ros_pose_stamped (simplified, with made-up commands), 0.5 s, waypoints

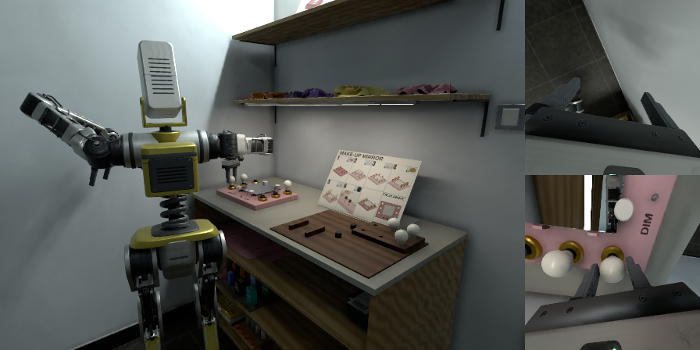R 504 -357 81, 0 0 -100, -62 78 0, 48. L 393 286 169, 12 32 -94, 94 -34 0, 110. Base. Camera -1125 61 493, 91 -34 -22, -35 -94 -1
right_pose: {position: {x: 0.5045, y: -0.3574, z: 0.0811}, orientation: {x: -0.330, y: 0.944, z: -0.001, w: 0.000}}
right_gripper: {position: 0.0477}
left_pose: {position: {x: 0.3929, y: 0.2860, z: 0.1685}, orientation: {x: -0.807, y: -0.565, z: -0.143, w: 0.099}}
left_gripper: {position: 0.1100}
base: {forward: 0.0000, left: 0.0000, turn_left: 0.000}

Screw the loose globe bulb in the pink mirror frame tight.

right_pose: {position: {x: 0.5045, y: -0.3574, z: 0.0819}, orientation: {x: -0.798, y: 0.603, z: 0.001, w: -0.002}}
left_pose: {position: {x: 0.3929, y: 0.2860, z: 0.1685}, orientation: {x: -0.807, y: -0.565, z: -0.143, w: 0.100}}
